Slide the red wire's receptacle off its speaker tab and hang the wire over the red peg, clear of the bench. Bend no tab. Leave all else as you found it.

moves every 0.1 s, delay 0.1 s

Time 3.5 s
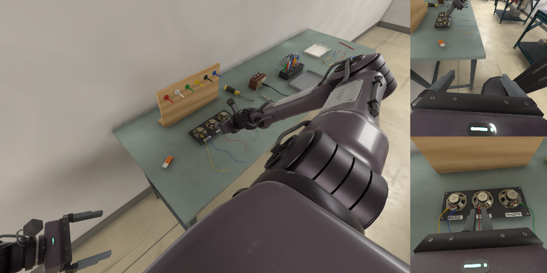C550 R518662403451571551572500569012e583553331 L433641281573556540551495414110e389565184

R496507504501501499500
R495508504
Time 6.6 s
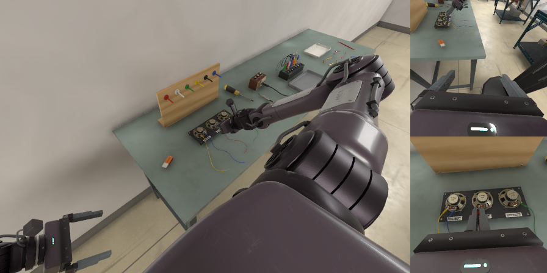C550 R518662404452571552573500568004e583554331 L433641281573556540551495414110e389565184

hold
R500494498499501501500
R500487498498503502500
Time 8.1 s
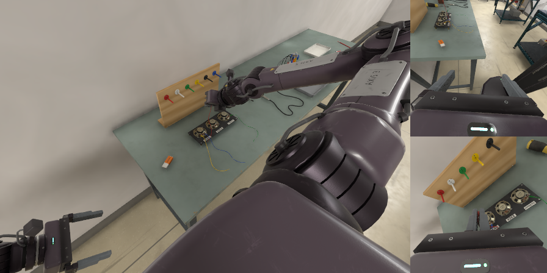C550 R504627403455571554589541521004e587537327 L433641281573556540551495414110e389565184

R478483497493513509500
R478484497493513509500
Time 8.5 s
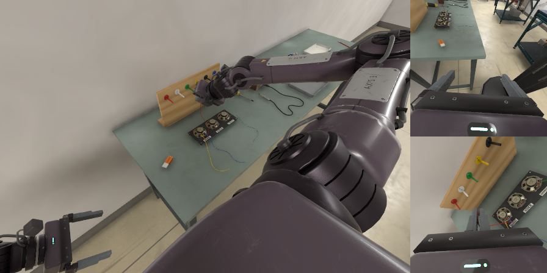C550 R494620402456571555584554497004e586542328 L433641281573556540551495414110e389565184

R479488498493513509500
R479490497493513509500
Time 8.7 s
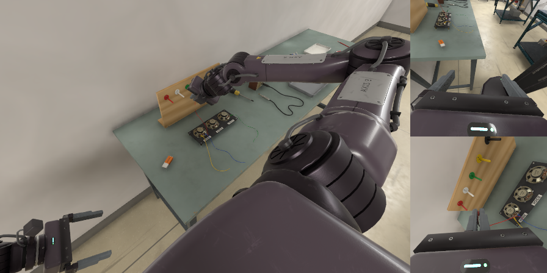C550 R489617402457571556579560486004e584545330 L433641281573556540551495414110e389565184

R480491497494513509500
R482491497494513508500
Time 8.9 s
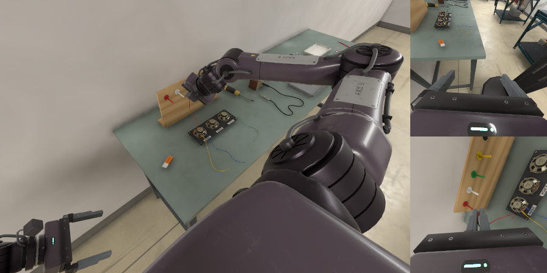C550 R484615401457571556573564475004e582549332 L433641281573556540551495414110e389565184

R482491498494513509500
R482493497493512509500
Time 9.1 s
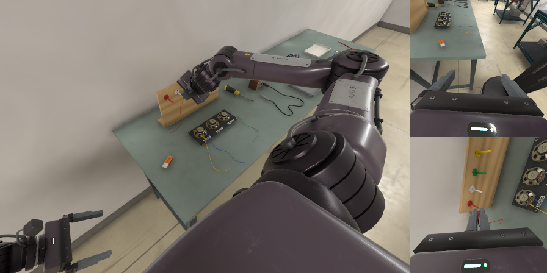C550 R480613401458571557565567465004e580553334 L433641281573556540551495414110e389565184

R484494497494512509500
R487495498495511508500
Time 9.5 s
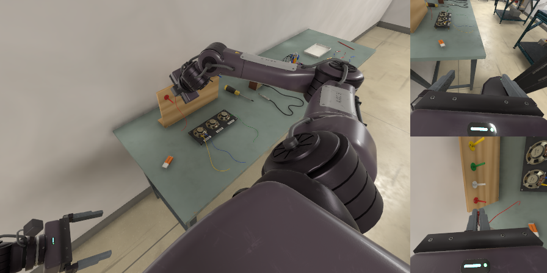C550 R473611401459571558548571448004e574560337 L433641281573556540551495414110e389565184

R498498498
hold
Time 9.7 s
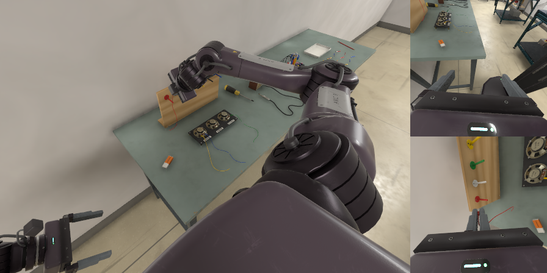C550 R472611401459571558544571445004e573561337 L433641281573556540551495414110e389565184

R500499498500500500500
hold
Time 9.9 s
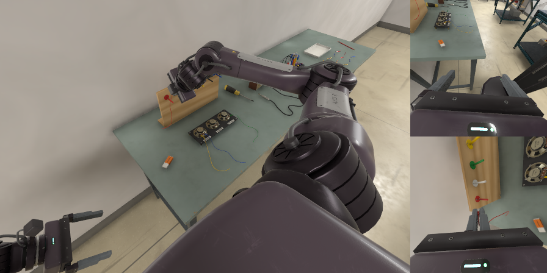C550 R472610401460571558544571445004e573561337 L433641281573556540551495414110e389565184

hold
hold
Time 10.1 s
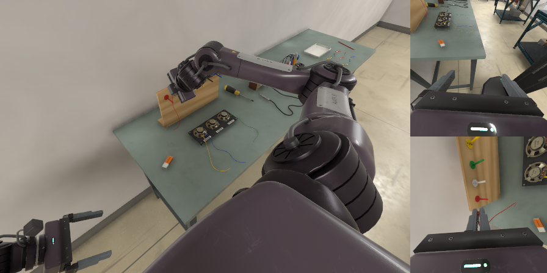C550 R471611401460571558544571444004e572561337 L433641281573556540551495414110e389565184

hold
hold
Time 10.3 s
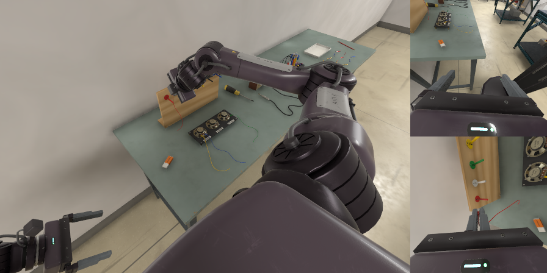C550 R471611401460571558544571444004e572561337 L433641281573556540551495414110e389565184

hold
hold
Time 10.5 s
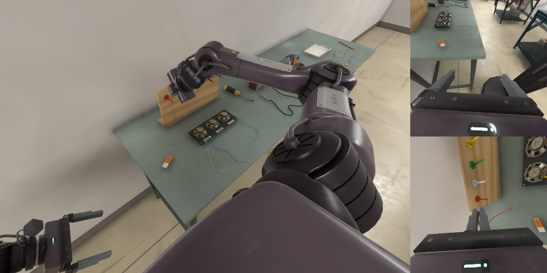C550 R471611401460571558544571444004e572561337 L433641281573556540551495414110e389565184

hold
hold
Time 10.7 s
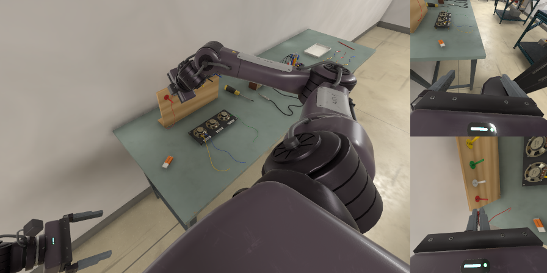C550 R471611401460571558544571444004e572561337 L433641281573556540551495414110e389565184

hold
hold
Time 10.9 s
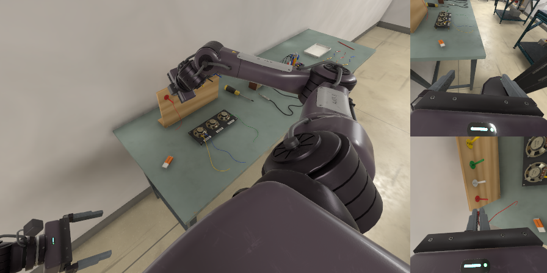C550 R471611401460571558544571444004e572561337 L433641281573556540551495414110e389565184

hold
hold
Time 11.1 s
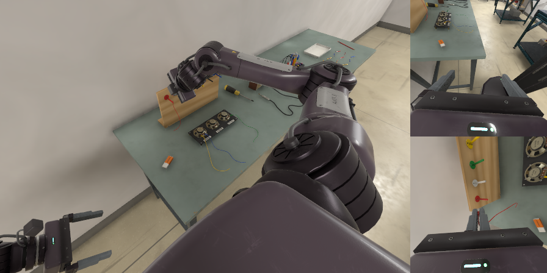C550 R471611401460571558544571444004e572561337 L433641281573556540551495414110e389565184

hold
hold
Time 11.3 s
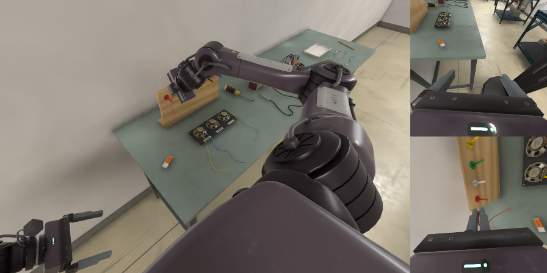C550 R471611401460571558544571444004e572561337 L433641281573556540551495414110e389565184

hold
hold
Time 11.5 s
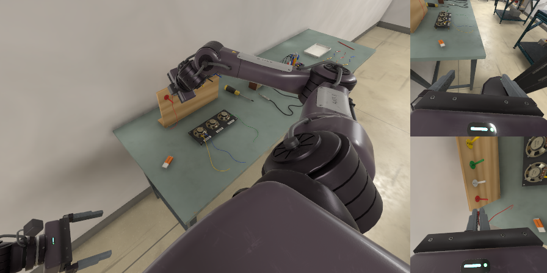C550 R471611401460571558544571444004e572561337 L433641281573556540551495414110e389565184

hold
hold
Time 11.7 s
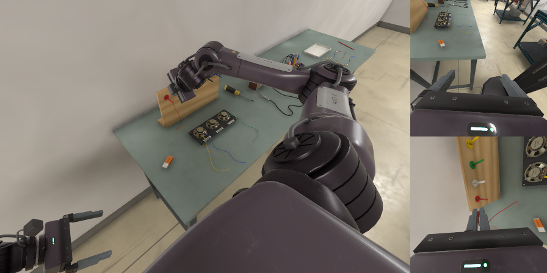C550 R471611401460571558544571444004e572561337 L433641281573556540551495414110e389565184

hold
hold
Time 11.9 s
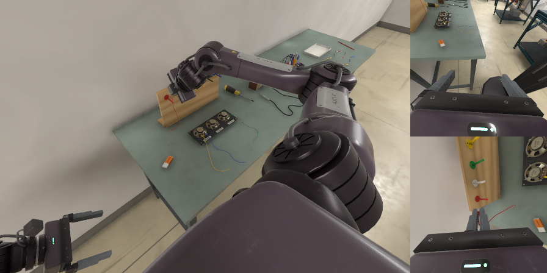C550 R471611401460571558544571444004e572561337 L433641281573556540551495414110e389565184

hold
hold
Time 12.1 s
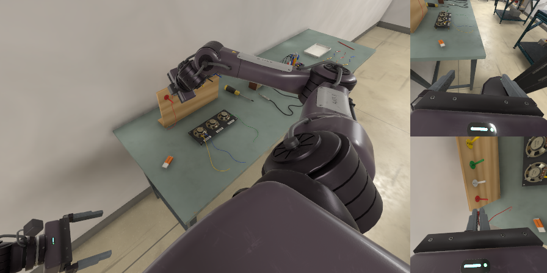C550 R471611401460571558544571444004e572561337 L433641281573556540551495414110e389565184

hold
hold
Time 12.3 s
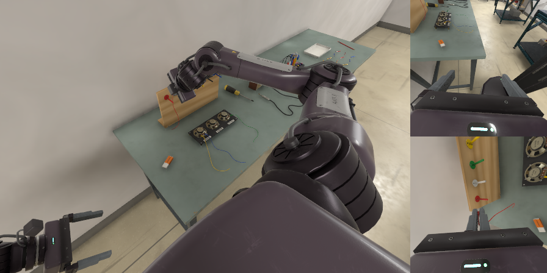C550 R471611401460571558544571444004e572561337 L433641281573556540551495414110e389565184

hold
hold
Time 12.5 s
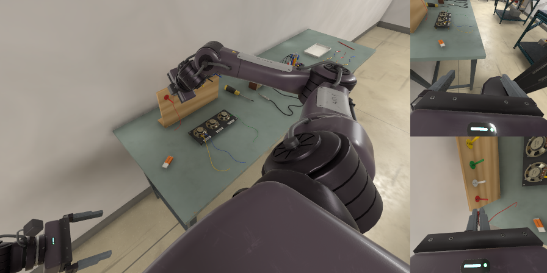C550 R471611401460571558544571444004e572561337 L433641281573556540551495414110e389565184

hold
hold
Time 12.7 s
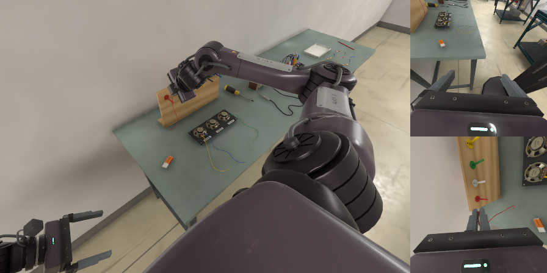C550 R471611401460571558544571444004e572561337 L433641281573556540551495414110e389565184

hold
hold
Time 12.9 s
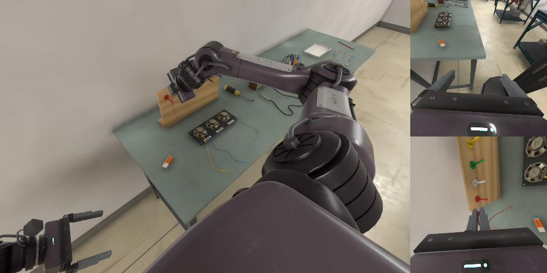C550 R471611401460571558544571444004e572561337 L433641281573556540551495414110e389565184

hold
hold
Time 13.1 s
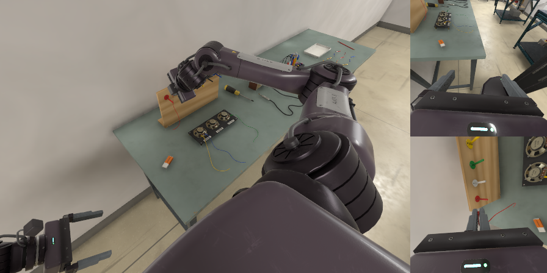C550 R471611401460571558544571444004e572561337 L433641281573556540551495414110e389565184

hold
hold
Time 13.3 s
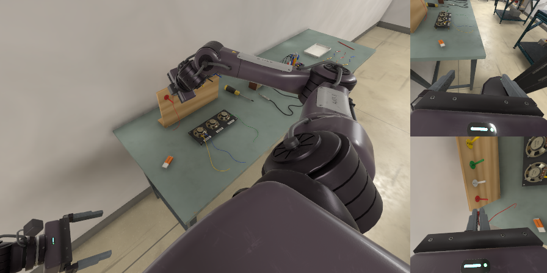C550 R471611401460571558544571444004e572561337 L433641281573556540551495414110e389565184

hold
hold
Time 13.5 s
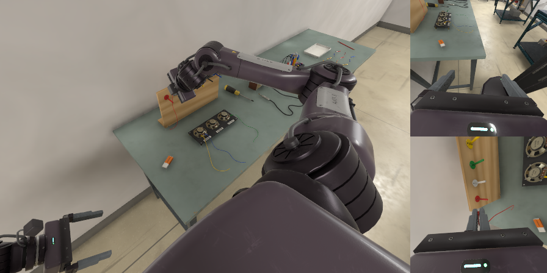C550 R471611401460571558544571444004e572561337 L433641281573556540551495414110e389565184

hold
hold
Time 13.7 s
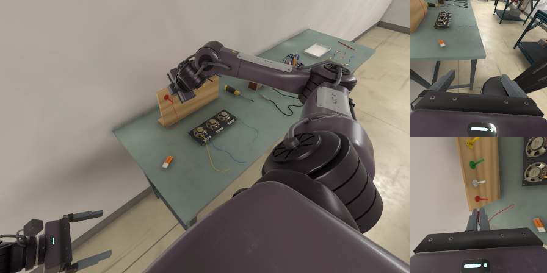C550 R471611401460571558544571444004e572561337 L433641281573556540551495414110e389565184

hold
hold
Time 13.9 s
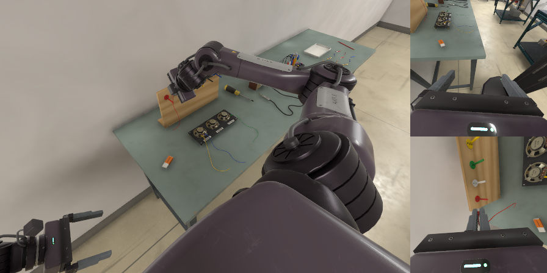C550 R471611401460571558544571444004e572561337 L433641281573556540551495414110e389565184

hold
hold
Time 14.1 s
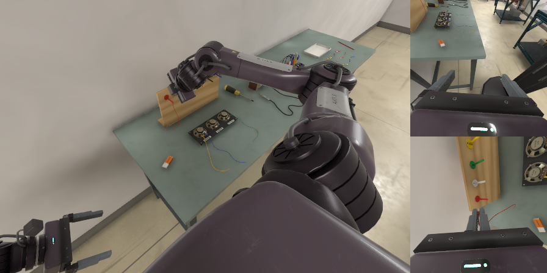C550 R471611401460571558544571444004e572561337 L433641281573556540551495414110e389565184

hold
hold
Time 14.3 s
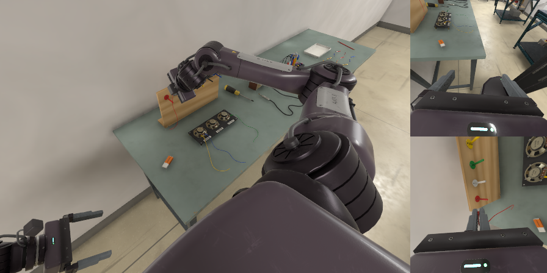C550 R471611401460571558544571444004e572561337 L433641281573556540551495414110e389565184

hold
hold
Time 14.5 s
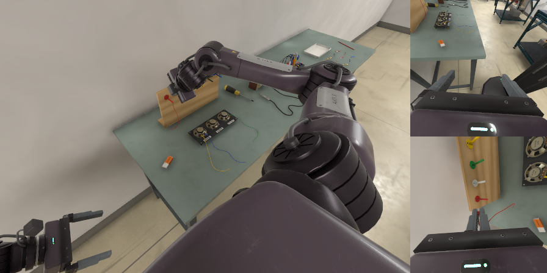C550 R471611401460571558544571444004e572561337 L433641281573556540551495414110e389565184

hold
hold
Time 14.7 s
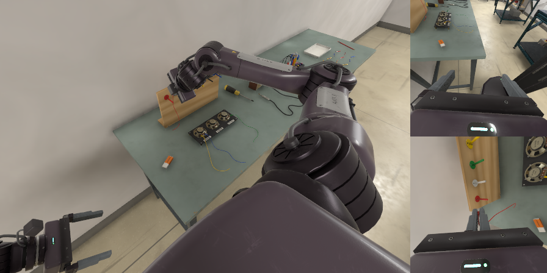C550 R471611401460571558544571444004e572561337 L433641281573556540551495414110e389565184

hold
hold
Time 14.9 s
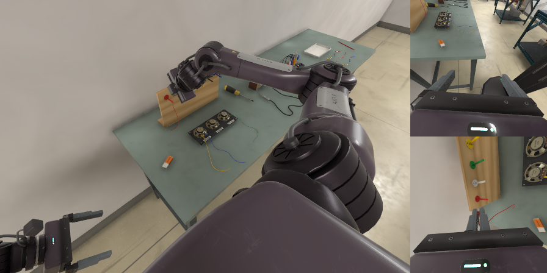C550 R471611401460571558544571444004e572561337 L433641281573556540551495414110e389565184

hold
hold
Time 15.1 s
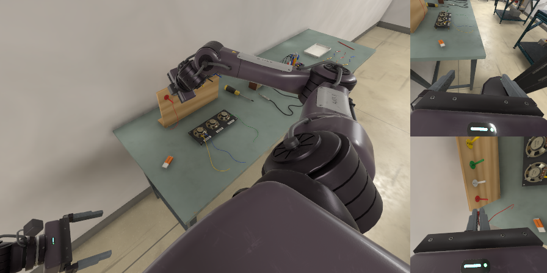C550 R471611401460571558544571444004e572561337 L433641281573556540551495414110e389565184

hold
hold
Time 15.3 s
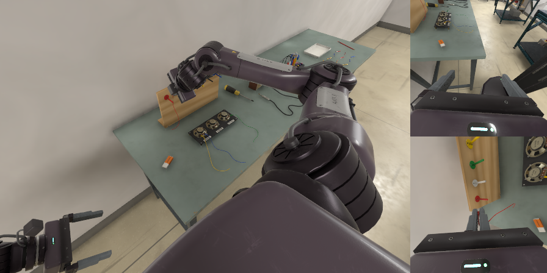C550 R471611401460571558544571444004e572561337 L433641281573556540551495414110e389565184

hold
hold
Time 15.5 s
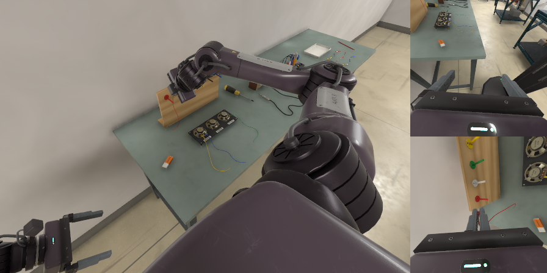C550 R471611401460571558544571444004e572561337 L433641281573556540551495414110e389565184

hold
hold
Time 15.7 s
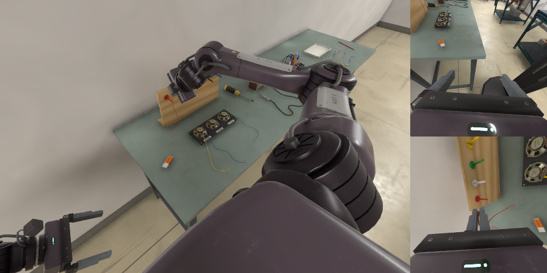C550 R471611401460571558544571444004e572561337 L433641281573556540551495414110e389565184

hold
hold
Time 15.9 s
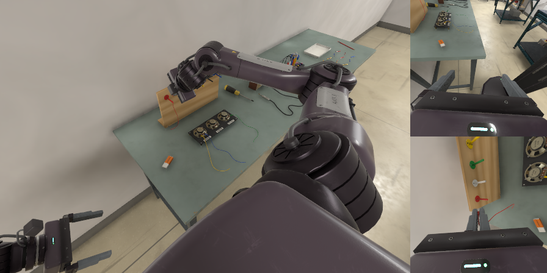C550 R471611401460571558544571444004e572561337 L433641281573556540551495414110e389565184

hold
hold
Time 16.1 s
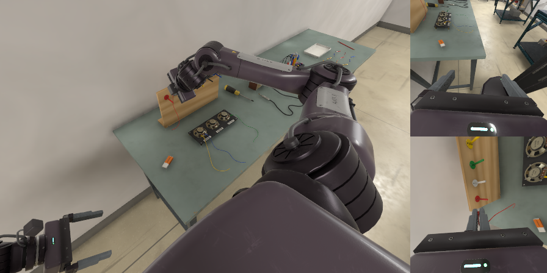C550 R471611401460571558544571444004e572561337 L433641281573556540551495414110e389565184

hold
hold
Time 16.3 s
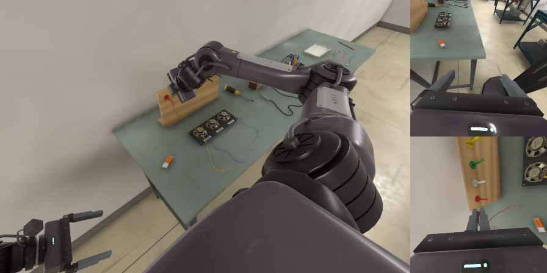C550 R471611401460571558544571444004e572561337 L433641281573556540551495414110e389565184

hold
hold
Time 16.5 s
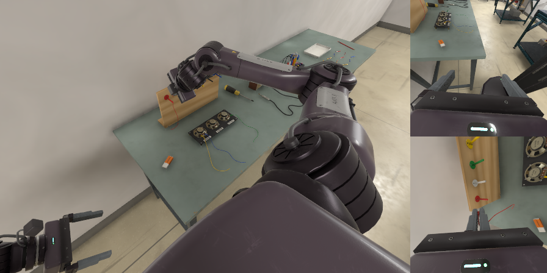C550 R471611401460571558544571444004e572561337 L433641281573556540551495414110e389565184

hold
hold
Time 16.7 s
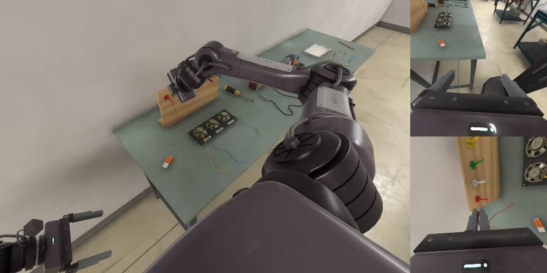C550 R471611401460571558544571444004e572561337 L433641281573556540551495414110e389565184

hold
R499499501499502501500e494501503
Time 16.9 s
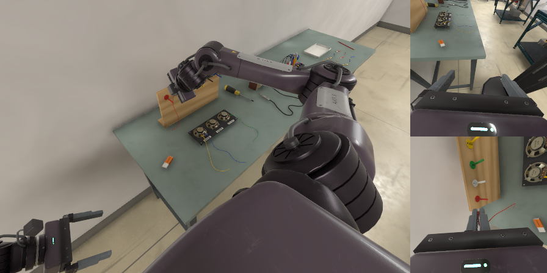C550 R471611401460571558544571444004e572561337 L433641281573556540551495414110e389565184

R496500505497504502500
R490500511495507505500
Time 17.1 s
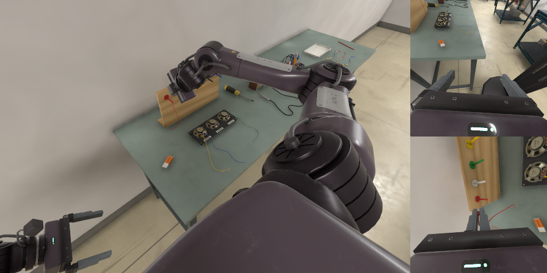C550 R471611401460571558543570443004e572561338 L433641281573556540551495414110e389565184

R485501517493510507500
R483502520494509506500
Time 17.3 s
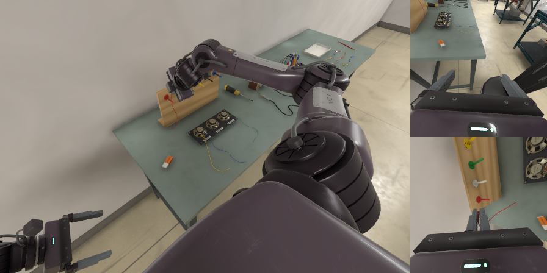C550 R469611404460572557537570439004e569563339 L433641281573556540551495414110e389565184

R482502521496506504500
R484502521
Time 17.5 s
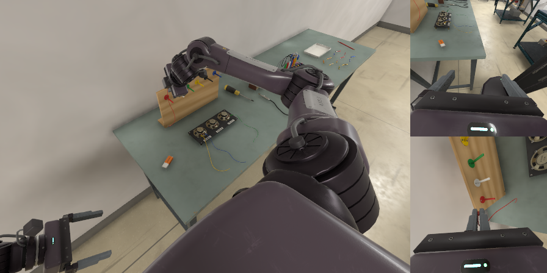C550 R465612409461573556529568433004e563567341 L433641281573556540551495414110e389565184

R487502519
R498504515
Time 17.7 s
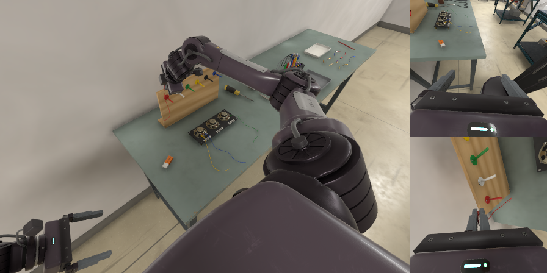C550 R462612414461574556527567431004e557569342 L434641281573556540551495414110e389565183

R510506510
R517509506
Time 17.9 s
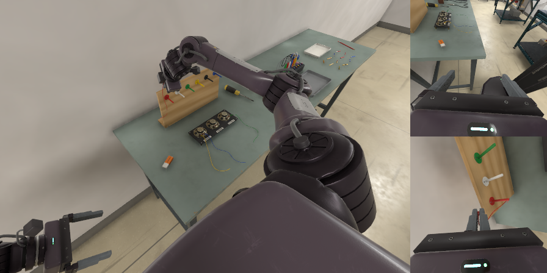C550 R460614417461573556527567431004e555570342 L434641281573556540551495414110e390565183

R517512503
R512519501
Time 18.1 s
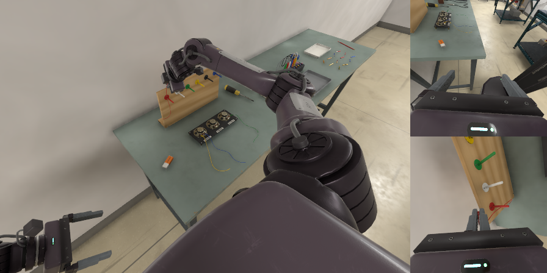C550 R464616419461573556527567431004e557569342 L434641281573556540551495414110e389565183

R506525501
R503528501502500501500
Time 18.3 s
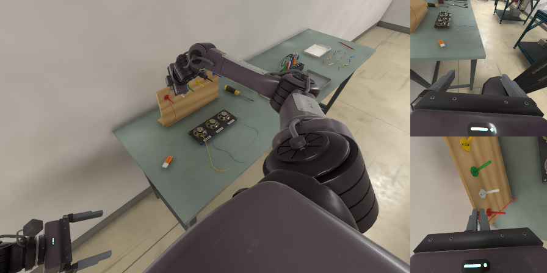C550 R466620420461573556527567431004e558570341 L433640281573556540551495414110e389565184

R502529500503500502500
R502529499504500503500
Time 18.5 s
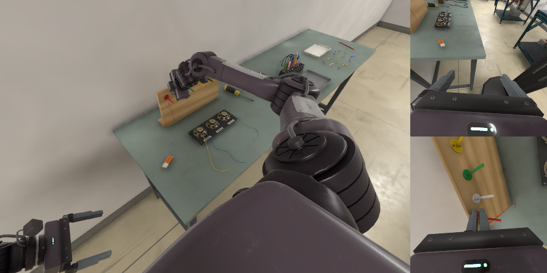C550 R467627421461573557527568432004e559572340 L433641281573556540551495414110e389565184

R501528499505500503500
R502527500505500503500
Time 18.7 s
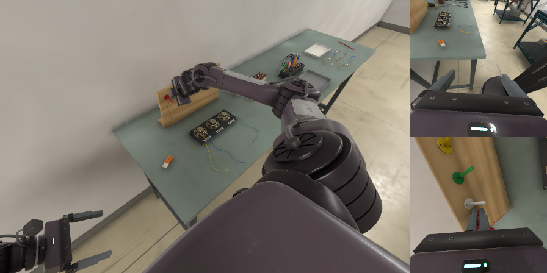C550 R468633421459570558525570433004e561574339 L434641281573556540551495414110e389565183

R504524501505500504500
R507521502505500504500
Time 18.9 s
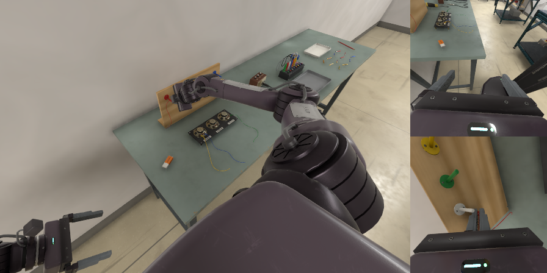C550 R468640421458567561524573436004e561576338 L433641281573556540551495414110e389565184

R510517503505500503500
R508512502504500502500
